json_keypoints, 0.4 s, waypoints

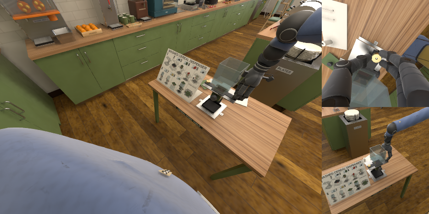R 774 -57 212, -1 6 -100, -97 -23 0, 19, tips 0 -21 177, 15 18 178, -15 22 179. Base. Camera 118 41 685, 50 37 -78, 59 -81 -1
{"arm": {"points": [774.9, -64.1, 332.2, 792.4, -52.9, 212.4, 754.7, -61.8, 212.4], "thumb": [0.0, -21.2, 176.8], "index": [15.2, 18.5, 178.4], "middle": [-15.2, 21.6, 178.5]}, "base": [0.0, 0.0, 0.000]}

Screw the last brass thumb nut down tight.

{"arm": {"points": [774.9, -64.8, 331.8, 783.7, -56.2, 212.1, 764.0, -59.5, 212.0], "thumb": [0.0, -4.7, 170.7], "index": [15.2, 6.5, 174.0], "middle": [-15.2, 8.1, 173.9]}, "base": [0.3, 0.0, 0.000]}
